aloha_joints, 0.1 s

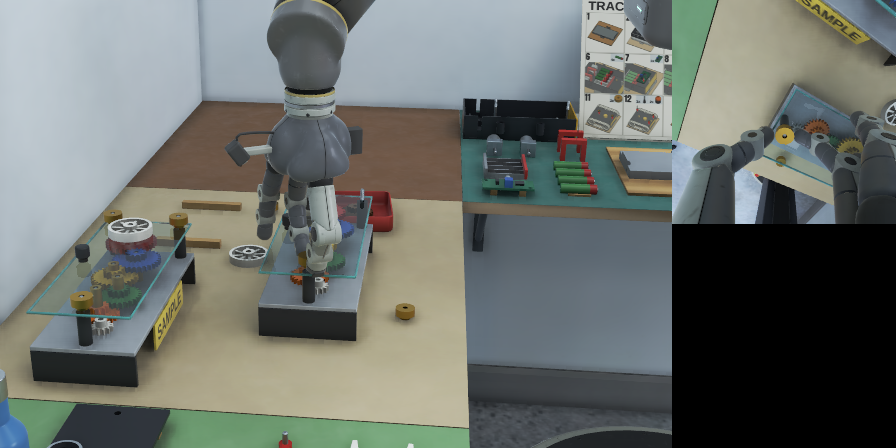R joints -51 63 -26 85 24 47 60, 569 341 115, 0 0 -100, 46 -89 0, 26, tips 0 -26 175, 30 95 176, 0 23 177, -30 107 171. Torso joints 899. Base. Camera 400 1452 603, 11 -92 -37, -99 -13 1
[-0.896, 1.093, -0.445, 1.492, 0.418, 0.816, 1.052, 0.17, 0.000, -0.026, 0.175, 0.030, 0.095, 0.176, 0.000, 0.023, 0.177, -0.030, 0.107, 0.171, 0.899, 0.000, 0.000, 0.000]

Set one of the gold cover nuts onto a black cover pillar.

[-0.814, 1.062, -0.325, 1.492, 0.269, 0.770, 0.668, 0.17, 0.000, -0.025, 0.175, 0.030, 0.095, 0.176, 0.000, 0.023, 0.177, -0.030, 0.107, 0.172, 0.899, 0.000, 0.000, 0.000]
